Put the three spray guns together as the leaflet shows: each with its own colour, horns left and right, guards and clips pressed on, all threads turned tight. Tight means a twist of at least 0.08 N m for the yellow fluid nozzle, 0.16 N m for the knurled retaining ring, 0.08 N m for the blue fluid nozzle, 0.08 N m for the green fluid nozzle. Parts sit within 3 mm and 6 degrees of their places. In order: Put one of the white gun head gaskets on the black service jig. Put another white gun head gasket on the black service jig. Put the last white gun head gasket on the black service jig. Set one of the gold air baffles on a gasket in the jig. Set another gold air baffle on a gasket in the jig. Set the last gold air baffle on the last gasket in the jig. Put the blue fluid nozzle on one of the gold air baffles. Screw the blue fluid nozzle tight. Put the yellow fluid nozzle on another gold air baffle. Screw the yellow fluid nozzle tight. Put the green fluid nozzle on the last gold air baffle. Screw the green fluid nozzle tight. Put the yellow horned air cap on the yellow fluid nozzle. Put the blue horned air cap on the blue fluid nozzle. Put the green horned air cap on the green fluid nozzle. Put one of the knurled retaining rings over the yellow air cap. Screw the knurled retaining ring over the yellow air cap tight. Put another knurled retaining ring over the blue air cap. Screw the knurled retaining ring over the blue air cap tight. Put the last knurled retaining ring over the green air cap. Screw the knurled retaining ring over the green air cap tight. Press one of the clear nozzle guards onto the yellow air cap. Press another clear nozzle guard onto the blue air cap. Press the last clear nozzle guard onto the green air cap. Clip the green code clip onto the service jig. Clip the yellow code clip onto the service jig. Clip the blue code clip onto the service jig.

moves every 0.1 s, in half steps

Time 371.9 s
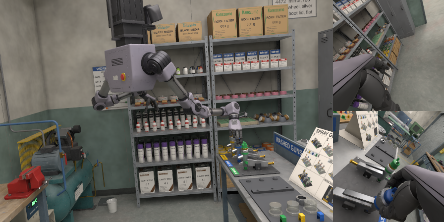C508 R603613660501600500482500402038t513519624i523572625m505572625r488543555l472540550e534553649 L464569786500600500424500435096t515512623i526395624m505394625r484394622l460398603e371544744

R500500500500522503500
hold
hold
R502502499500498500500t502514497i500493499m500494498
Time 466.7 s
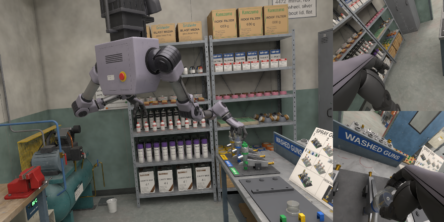C508 R604609661501600500587499451037t512518624i522569625m505570624r488543556l472540551e526552612 L447569725500600500437500423096t515512623i526395624m505394625r484394622l460398603e362543667

R493538498
R497498500500500500500
R494498499
hold
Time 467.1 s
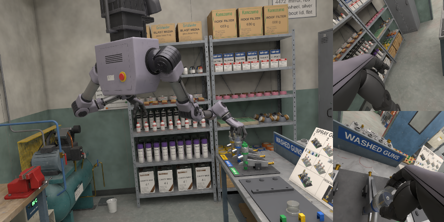C508 R603608661501600500587499451037t512518624i523570625m505570625r488543556l472540551e526552613 L446569725500600500437500423096t515512623i526395624m505394625r484394622l460398603e362544667

hold
R498504501501500502500
hold
R497502500t502518496i499491498m500492497
Rt501504500i500498500m500498500
R497502500t500499500i500501500m500501500
hold
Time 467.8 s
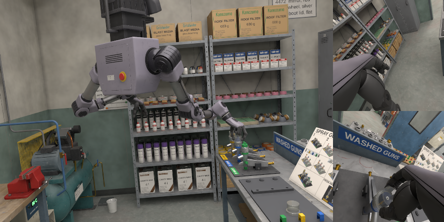C508 R603608661501600500587499451040t512517624i523572625m505572625r488543556l472540551e526552612 L446569725500600500437500423096t515512623i526395624m505394625r484394622l460398603e362543667

Rt500500499i500501500m500501500
R497498500t500499500
R497494500t500496500i500503500m500503500
R500484500t501494500i501508500m500508500r500498504l500499503
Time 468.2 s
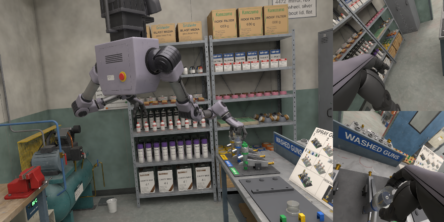C508 R603608661500600500587500451045t512514624i523575626m505574625r488543556l472540551e526552612 L446569725500600500437500423096t515512623i526395624m505394625r484394622l460398603e362543667

R500470500t502494500i501512499m500512500r500497506l500498505
R500450500t502497500i501508500m500508500r500497507l501498506
R501444494i500503500m500503500r500499506
R502448473t501500500r500500504l500500503
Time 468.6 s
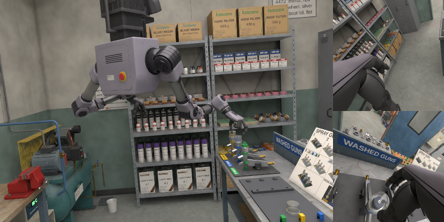C508 R603597660500600500587500451059t514510624i524584625m505584625r489540564l473537558e525553612 L446569725500600500437500423096t515512623i526395624m505394625r484394622l460398603e362543667

R502458448
R504470421r500500501
R505482407r500500501l500500501
R505492397
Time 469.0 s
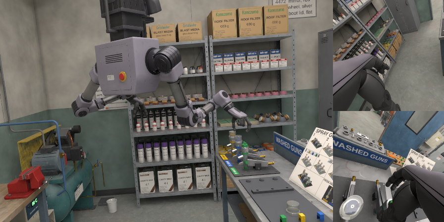C508 R604591642501600501587500451058t515510624i524583625m505583625r489540566l473538559e523560602 L446569725500600500437500423096t515512623i526395624m505394625r484394622l460398603e362543668

R506500394
R507506395
R508510397
R506514398
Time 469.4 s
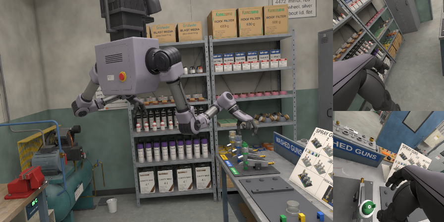C508 R605593619500600501587500451058t515510624i524583625m505583625r489540566l473538560e524567582 L446569725500600500437500423096t515512623i526395624m505394625r484394622l460398603e362543668

R508518397
R508520397
R508524397
R508526397
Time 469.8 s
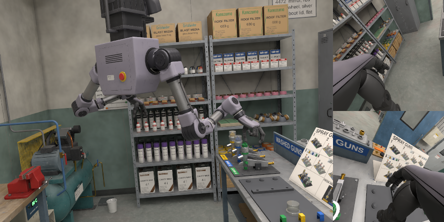C508 R607597596500600500587500451058t515510624i524583625m505583625r489540566l473538560e526568557 L446569725500600500437500423096t515512623i526395624m505394625r484394622l460398603e362543668

R509528399
R511530397
R508532397
R508532400
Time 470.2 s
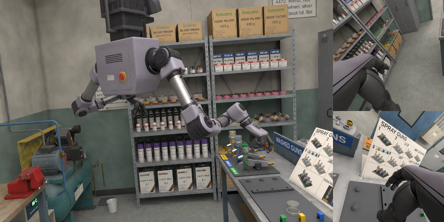C508 R609604574500600500587500451058t515510624i524583625m505583625r489540566l473538560e530560529 L446569725500600500437500423096t515512623i526395624m505394625r484394622l460398603e362543668

R509532401
R509532401
R509534399
R508534400
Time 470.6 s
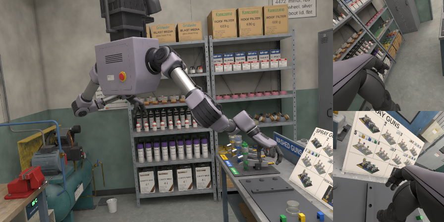C508 R611612552500600500587500451058t515510624i524583625m505583625r489540566l473538560e536542507 L446569725500600500437500423096t515512623i526395624m505394625r484394622l460398603e362543668

R508534400
R508534397
R510534396
R508532397
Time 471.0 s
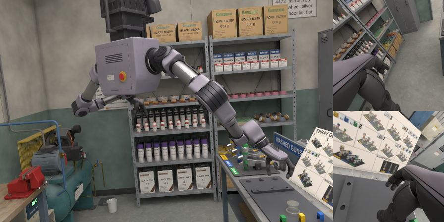C508 R613619530500600500587500451058t515510624i524583625m505583625r489540566l473538560e540526496 L446569725500600500437500423096t515512623i526395624m505394625r484394622l460398603e362543668

R505532397
R506534394
R505534402
R502530422
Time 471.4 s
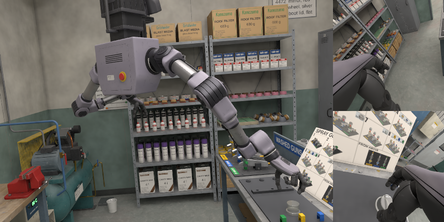C508 R615627508500600500587500451058t515510624i524583625m505583625r489540566l473538560e539522494 L446569725500600500437500423096t515512623i526395624m505394625r484394622l460398603e362543667

R502528445
R502528473
R501526494
R498514501
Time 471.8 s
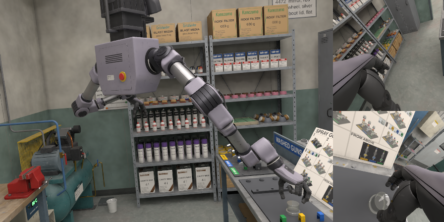C508 R615632503500600500587500451058t515510624i524583625m505583625r489540566l473538560e535529495 L446569725500600500437500423096t515512623i526395624m505394625r484394622l460398603e362543667

hold
hold
R501500502
R501504502t500502500
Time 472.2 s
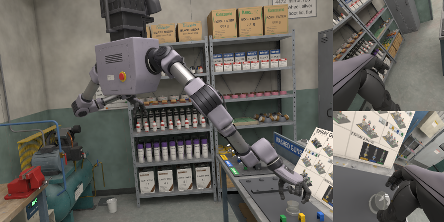C508 R615632503500600500587500451058t515510624i524583625m505583625r489540566l473538560e535529496 L446569725500600500437500423096t515512623i526395624m505394625r484394622l460398603e362543667

R501518502t500507500i500497500m500497500r500500499l500500499
R498530501t500501500i500499500m500499500r500500501l500499500
R497534502r500500501l500499500
R500528500l500500501
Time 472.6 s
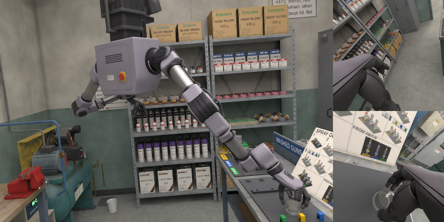C508 R615638503500600500587500451055t515512624i524582625m505582625r489540567l473537559e532536499 L446569725500600500437500423096t515512623i526395624m505394625r484394622l460398603e362543667

R502522499
R500516500r500500499
hold
hold
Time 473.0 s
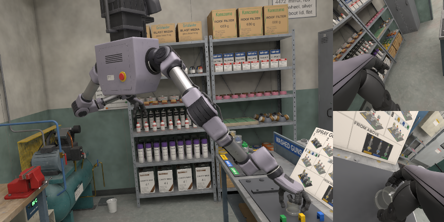C508 R615641503500600500587500451056t515512624i524582625m505582625r489540566l473537560e531540503 L446569725500600500437500423096t515512623i526395624m505394625r484394622l460398603e362543667

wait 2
Rt500501500i500499500m500499500
Rt500504500i500496500m500496500
Rt500505500i500495500m500495500
Rt500505500i500495500m500495500
Rt500504500i500495500m500495500
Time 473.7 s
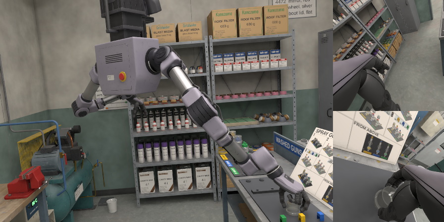C508 R615641503500600500587500451047t515516624i523578625m505578625r489540566l473537560e531540502 L446569725500600500437500423096t515512623i526395624m505394625r484394622l460398603e362543667

Rt500504500i500495500m500495500
Rt500504500i500495500m500495500
Rt500499500i500495500m500495500
Rt500502500i500499500m500499500l500500499
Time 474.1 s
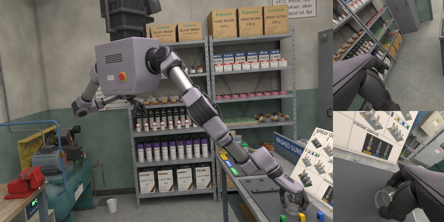C508 R615641503500600500587500451040t515517624i523573626m505573626r489540566l473537560e531540502 L446569725500600500437500423096t515512623i526395624m505394625r484394622l460398603e362543667

Rt501513498i500495499m500496498r500500498l500500498
Rt502524495i499492498m500492497r500500497l500500497
Rt502527493i499488497m500489496r500500497
Rr500500497l500500497
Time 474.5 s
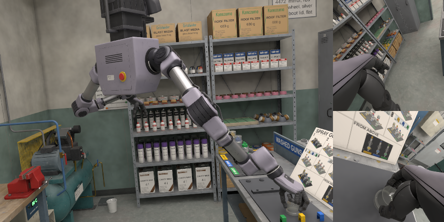C508 R615641503500600500587500451037t515520624i523573625m505573625r489540563l473538557e531540502 L446569725500600500437500423096t515512623i526395624m505394625r484394622l460398603e362543667

R500496500i499486497m500486496r500500497
R500490500500500503500l500500498
R500478500r500500497l500500498
R501466502
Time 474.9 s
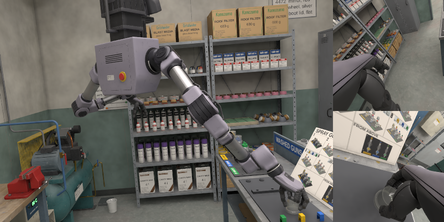C508 R615639503499600500587501451037t514520624i523572625m505572625r489540560l473538555e532538500 L446569725500600500437500423096t515512623i526395624m505394625r484394622l460398603e362543667

R500462516t503526493m500487496r500501497l500501498
R498462542
R494466571
R492470590r500501499l500501498
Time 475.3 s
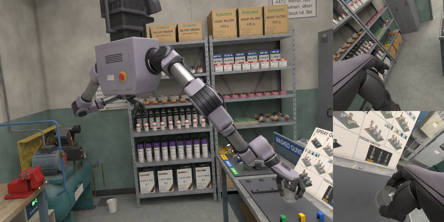C508 R614630512499600500587500451037t514520624i523572625m505572625r488541557l473538553e535530496 L446569725500600500437500423096t515512623i526395624m505394625r484394622l460398603e362543667

R492472600
R490472604
R492472606
R493472607
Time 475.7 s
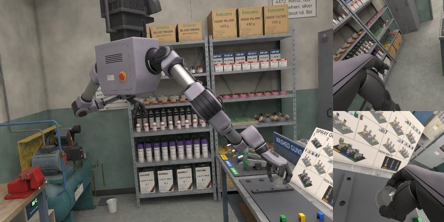C508 R612624534499600500587500451037t514520624i523572625m505572625r488542556l472539551e534536500 L446569725500600500437500423096t515512623i526395624m505394625r484394622l460398603e362544667

R492472603
R491470601
R491470599
R491468599
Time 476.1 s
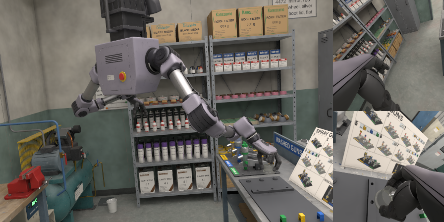C508 R610617556499600500587501451037t514520624i523572625m505572625r488542556l472539551e531550512 L446569725500600500437500423096t515512623i526395624m505394625r484394622l460398603e362544667

R491466599
R492464600
R492462603
R491462601
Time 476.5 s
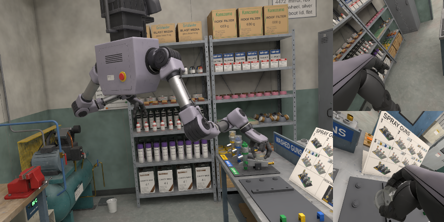C508 R608609578499600500587501451037t514520624i523572625m505572625r488542556l472539551e527563533 L446569725500600500437500423096t515512623i526395624m505394625r484394622l460398603e362544667

R489460600t504526493r500501499l500501500
R491458599
R492458603
R492460606
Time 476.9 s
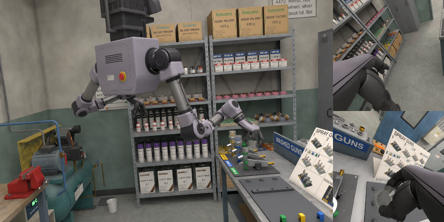C508 R606600600499600500587501451037t515520624i523572625m505572625r488543555l472540551e525569559 L446569725500600500437500423096t515512623i526395624m505394625r484394622l460398603e362544667

R492468603
R492476600
R494488586
R495500568
